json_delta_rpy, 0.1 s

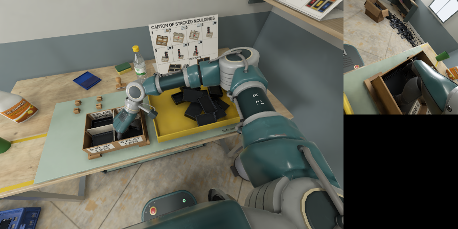R 423 89 41, 2 0 -100, -46 89 -1, 46, tips 15 3 125, 15 84 125, 6 44 74, -10 40 66, -21 39 59. Base. Camera 122 -21 577, 55 -15 -82, -26 -97 0

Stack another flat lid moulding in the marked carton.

{"arm": {"position": {"x": -0.1, "y": 0.3, "z": 5.1}, "grip": 0.43, "thumb": {"thumb_x": 0.3, "thumb_y": 4.4, "thumb_z": 0.4}, "index": {"index_x": 0.4, "index_y": -7.8, "index_z": -0.3}}}
